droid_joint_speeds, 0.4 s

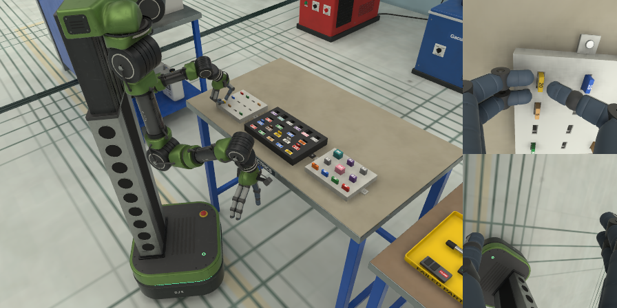R joints 31 -2 122 14 -110 98, 379 -445 78, -14 -44 -89, -57 -70 43, 126, tips 0 -75 146, 12 74 147, -12 74 147. L joints 3 -32 135 -23 -65 -147, 328 276 32, 6 4 -100, 83 55 7, 13, tips 0 16 130, 12 -14 130, -12 -15 131. Torso joints 685. Base. Camera 344 -1299 1080, 0 75 -66, 100 -6 -7

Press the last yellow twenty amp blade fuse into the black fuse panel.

[0.00, 0.00, 0.00, 0.00, 0.00, 0.00, 0.00, 0.000, 0.000, 0.000, 0.000, 0.000, 0.000, 0.000, 0.000, 0.000, 0.00, 0.01, -0.01, 0.00, 0.00, 0.00, 0.98, 0.000, -0.013, 0.000, 0.000, 0.014, 0.001, 0.000, 0.011, -0.001, 0.000, 0.000, 0.000, 0.000]
